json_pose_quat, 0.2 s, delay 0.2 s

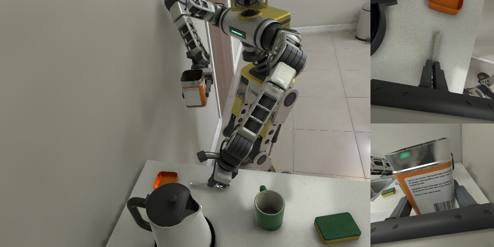R 463 214 218, 61 79 -9, 79 -61 0, 73. L 573 440 26, 37 -33 -87, -66 -75 0, 4. Camera 785 940 768, -25 -72 -65, -86 48 -19
{"right": {"position": [0.463, 0.214, 0.218], "rotation": [0.296, -0.663, -0.324, -0.606], "gripper": 0.073}, "left": {"position": [0.573, 0.440, 0.026], "rotation": [0.090, 0.904, -0.343, 0.238], "gripper": 0.004}}

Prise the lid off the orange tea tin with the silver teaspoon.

{"right": {"position": [0.463, 0.214, 0.219], "gripper": 0.063}, "left": {"position": [0.569, 0.442, 0.021], "rotation": [0.088, 0.906, -0.344, 0.229], "gripper": 0.000}}
